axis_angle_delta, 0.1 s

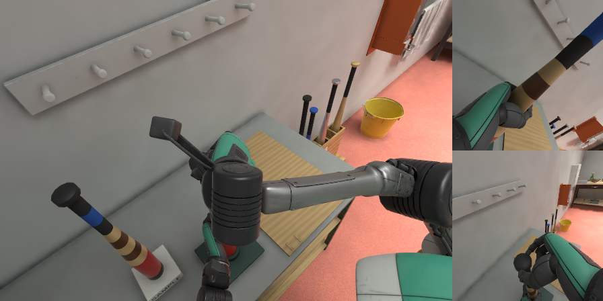R 535 60 491, 63 23 -74, 34 -94 0, 21, tips 14 23 124, 16 73 125, 6 45 63, -10 42 57, -22 42 51. L 546 15 220, 20 -97 -12, -98 -20 -1, 0, tips 18 -52 118, 22 -61 122, 5 -42 108, -12 -88 122, -39 -108 100. Base. Camera 265 176 839, 57 -35 -75, -63 -77 -11

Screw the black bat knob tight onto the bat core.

right position: 0.1 0.0 -0.1; rotation: -0.36 0.93 -0.04 0.4; gripper: 0.7; thumb: 0.0 0.3 0.0; index: 0.0 -0.2 0.0; middle: 0.0 -0.1 0.1; ring: 0.1 0.0 0.0; little: 0.1 -0.1 0.1
left position: -0.1 0.1 -0.2; rotation: -0.79 0.19 0.58 1.0; thumb: 0.1 -1.9 -1.0; index: -0.1 1.3 -0.5; middle: 0.0 0.4 -0.3; ring: 0.0 0.1 0.0; little: 0.0 0.0 0.0
base: 0.0 0.0 0.0
